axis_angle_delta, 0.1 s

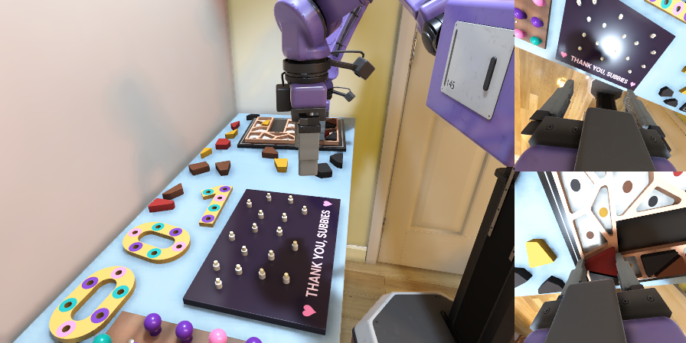R 362 -372 43, 0 0 -100, -15 -99 0, 54. L 461 167 233, 0 0 -100, 0 -100 0, 94. Base. Camera 505 656 473, 7 -87 -49, -100 -5 -6

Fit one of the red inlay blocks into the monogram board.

right position: 0.0 0.0 -0.2; gripper: 4.4
left position: 0.0 0.0 0.0
base: 0.0 0.0 0.0
